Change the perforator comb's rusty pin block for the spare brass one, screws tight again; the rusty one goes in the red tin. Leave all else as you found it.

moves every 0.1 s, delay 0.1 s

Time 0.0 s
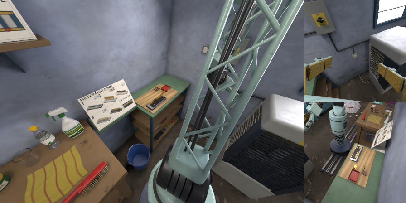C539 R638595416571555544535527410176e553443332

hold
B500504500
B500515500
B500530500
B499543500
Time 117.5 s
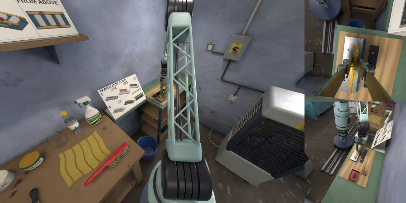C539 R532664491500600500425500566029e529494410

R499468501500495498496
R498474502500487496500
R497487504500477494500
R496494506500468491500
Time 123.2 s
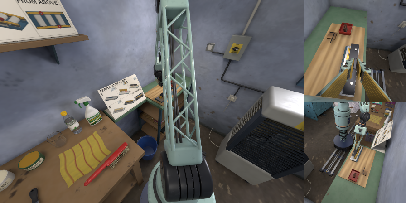C539 R543651488535584541576501435011e518477394

R499508500
hold
hold
hold
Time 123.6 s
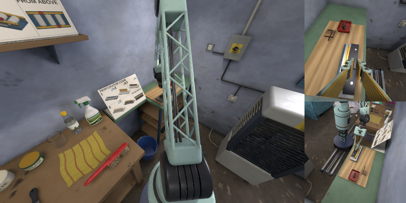C539 R543655488536584540575500434011e517480397

hold
hold
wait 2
R500509500
R499518500
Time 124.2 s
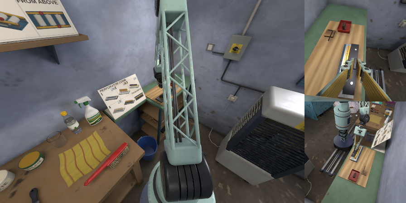C539 R543655488535584541575500434011e517480397

R498516502
R498506500
R499501500
R499503500
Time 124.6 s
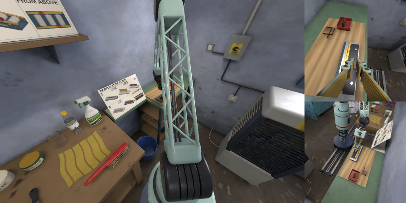C539 R542661488536584540575500434011e516484401

R500503500
R500503500
hold
hold
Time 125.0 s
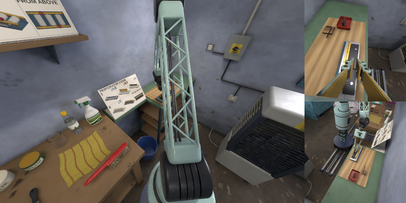C539 R542663488535584541575500434011e516486402

R500502499499500500512
hold
hold
hold
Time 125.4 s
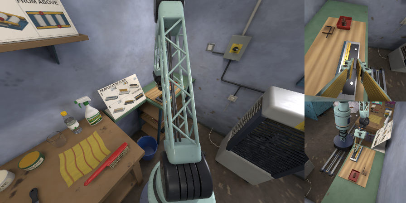C539 R542663488536584540575500434018e516486402

R500501500
R499492499499500500500
R497482498497499499490
R496481496495497498500
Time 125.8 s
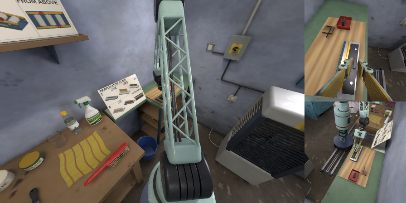C539 R542662488535585540575499434024e516485401

R494488495492495497500
R493496495490494497500
R491498493488494498500
R491500493487494499500
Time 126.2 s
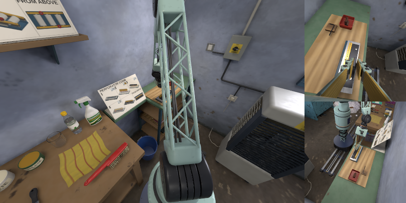C539 R540656486536587534580490440014e515481397

R491500493487493501500
R492500492488493504500
R494500492489493506500
R493500493489492508500
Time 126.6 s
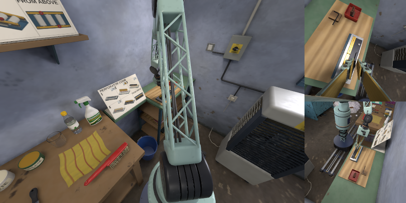C539 R536655483533592521585481452014e515481397

R493501492489492510500
R494500492490493512500
R495501493492493513500
R496502494493493513500
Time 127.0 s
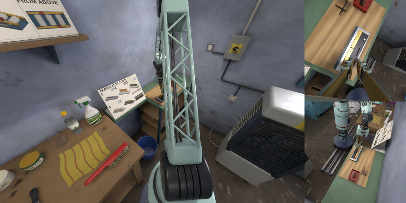C539 R533655479519598509592485465014e520481397

R497505494494494513500
R498509496495496510500
R499513498496497506500
R499517499498499503500
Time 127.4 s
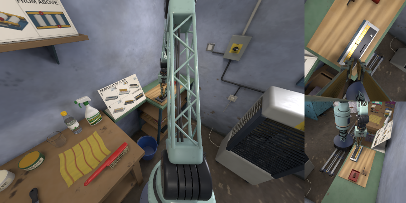C539 R531657477503600502596498474014e527483399

R501517500
R501510500
hold
hold
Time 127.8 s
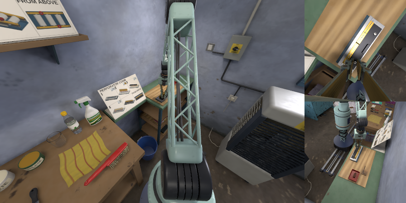C539 R531664477501600500597499475014e529487403

hold
R500500500500500500486
hold
hold
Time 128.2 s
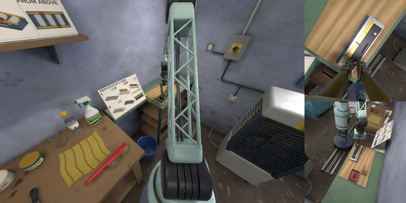C539 R531663477500600500597500475010e529487403

hold
R500500500500503500500
R500500500500517500500
R500500500500532500500
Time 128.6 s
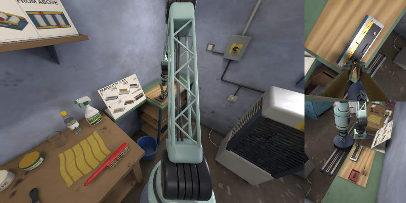C539 R531663477500600500595500470008e529487403

R500500500500539500500
R500501500500540500500
R500501500500540500500
R500501500500540500500
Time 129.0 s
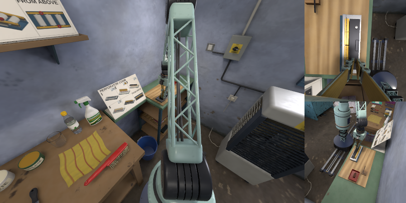C539 R531664477500600500562500422008e529487403

R500501500500540500500
R500501500500540500500
R500501500500540500500
R500501500500540500500
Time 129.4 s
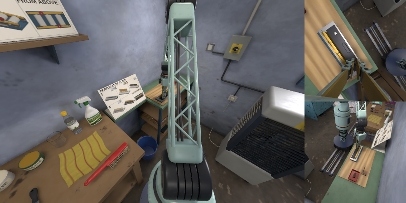C539 R531664477500600500506500400008e529487403

R500501500500541500500
R500501500500541500500
R500501500500540500500
R500501500500540500500
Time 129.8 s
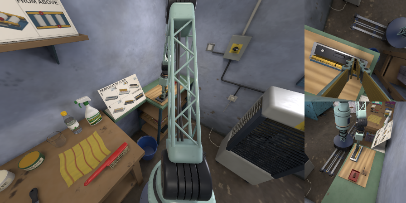C539 R531664477500600500446500416008e529487403

R500501500500540500500
R500501500500540500500
R500501500500540500500
R500501500500540500500
